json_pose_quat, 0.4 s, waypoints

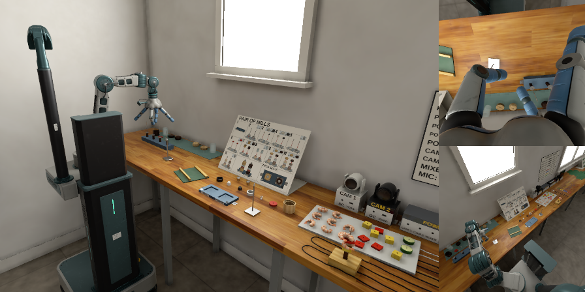R 92 -460 1098, 0 0 -100, 65 -76 0, 35, tips 0 -26 157, 124 0 139, 0 28 156, -124 0 139. Base. Camera -1471 504 1558, 66 -67 -33, -71 -71 2
{"arm": {"position": [0.092, -0.460, 1.098], "rotation": [0.002, -0.937, -0.348, 0.000], "gripper": 0.035, "thumb": [0.000, -0.026, 0.157], "index": [0.124, 0.000, 0.139], "middle": [0.000, 0.028, 0.156], "ring": [-0.124, 0.000, 0.139]}, "base": [0.000, 0.000, 0.000]}

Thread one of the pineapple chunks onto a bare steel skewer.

{"arm": {"position": [0.093, -0.460, 1.098], "rotation": [0.002, -0.937, -0.349, 0.000], "gripper": 0.036, "thumb": [0.000, -0.028, 0.158], "index": [0.124, 0.000, 0.138], "middle": [0.000, 0.028, 0.158], "ring": [-0.123, 0.000, 0.138]}, "base": [-0.001, 0.000, 0.000]}
